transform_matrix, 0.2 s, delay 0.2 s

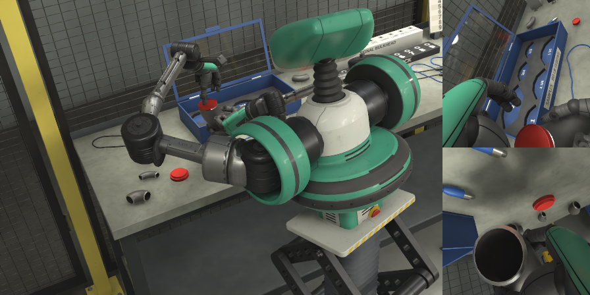R 521 -12 144, 100 7 2, -3 70 -71, 46, tips 24 23 123, 27 84 125, 6 83 126, -10 43 55, -22 42 50. L 535 -8 221, 7 0 -100, -47 88 -3, 68, tips 15 -5 124, 24 -88 126, 6 -89 125, -10 -40 66, -21 -39 59. Base. Camera -673 829 977, 68 -48 -55, -63 -77 -11
right matrix: 0.063 -0.032 0.997 0.521 -0.707 0.704 0.068 -0.012 -0.705 -0.709 0.022 0.144; gripper: 0.046; thumb: 0.024 0.023 0.123; index: 0.027 0.084 0.125; middle: 0.006 0.083 0.126; ring: -0.010 0.043 0.055; little: -0.022 0.042 0.050
left matrix: -0.879 -0.471 0.073 0.535 -0.472 0.881 0.005 -0.008 -0.066 -0.030 -0.997 0.221; gripper: 0.068; thumb: 0.015 -0.005 0.124; index: 0.024 -0.088 0.126; middle: 0.006 -0.089 0.125; ring: -0.010 -0.040 0.066; little: -0.021 -0.039 0.059
base: 0.000 0.000 0.000

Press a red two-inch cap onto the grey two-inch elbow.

right matrix: 0.062 -0.034 0.997 0.520 -0.706 0.705 0.068 -0.013 -0.705 -0.709 0.020 0.146; gripper: 0.031; thumb: 0.019 0.055 0.112; index: 0.023 0.061 0.122; middle: 0.006 0.063 0.120
left matrix: -0.878 -0.472 0.076 0.543 -0.473 0.881 0.005 -0.022 -0.070 -0.031 -0.997 0.203; middle: 0.006 -0.088 0.125; ring: -0.010 -0.041 0.066
